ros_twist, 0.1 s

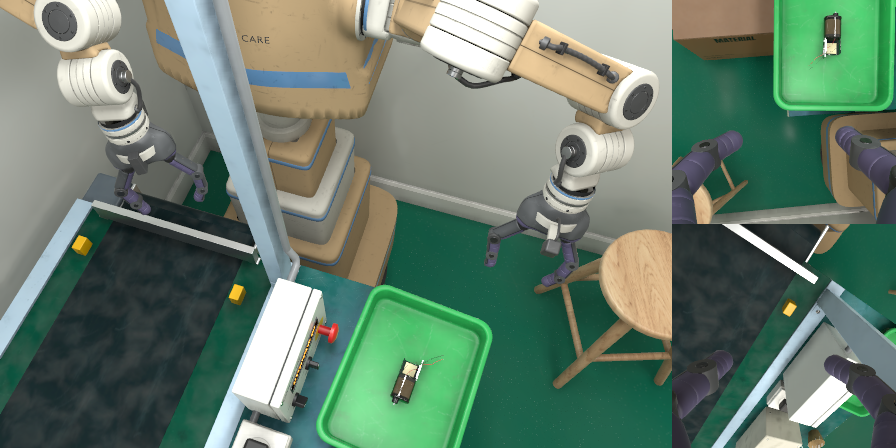R 367 -11 1036, 11 18 -98, -49 87 10, 70, tips 0 -48 146, 0 39 147. L 294 528 984, 32 -7 -95, -3 -100 6, 71, tips 0 48 146, 0 -40 147. Camera 694 396 1780, -43 -18 -88, -32 95 -4

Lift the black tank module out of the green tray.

right_twist: {linear: {x: 0.041, y: 0.066, z: -0.009}, angular: {x: 0.16, y: -0.15, z: 0.52}}
right_gripper: {position: 0.060}
right_thumb: {thumb_x: 0.000, thumb_y: 0.026, thumb_z: 0.000}
right_index: {index_x: 0.000, index_y: 0.000, index_z: 0.000}
left_twist: {linear: {x: 0.136, y: -0.105, z: -0.159}, angular: {x: 0.05, y: -0.46, z: 0.01}}
left_gripper: {position: 0.061}
left_thumb: {thumb_x: 0.000, thumb_y: -0.024, thumb_z: 0.000}
left_index: {index_x: 0.000, index_y: 0.019, index_z: 0.000}
